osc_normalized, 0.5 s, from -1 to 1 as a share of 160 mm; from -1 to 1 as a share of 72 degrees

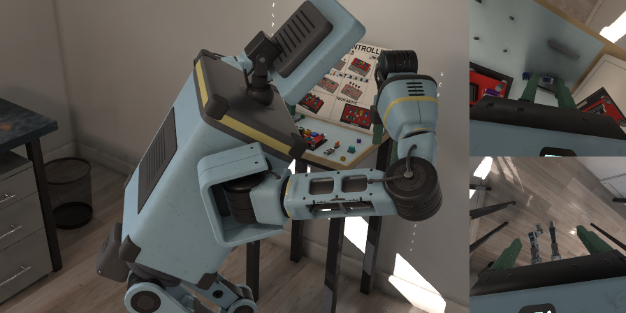R 411 -132 1102, 0 0 -100, 0 -100 0, 110. L 358 647 843, 0 0 -100, 54 84 0, 35. Base. Camera -87 -1296 1757, 11 87 -48, 99 -12 0

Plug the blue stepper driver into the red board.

[0.000, 0.000, 0.000, 0.000, 0.000, 0.000, -1.00, 0.000, 0.001, -0.016, 0.000, 0.000, 0.000, 0.79, 0.000, 0.000, 0.000]
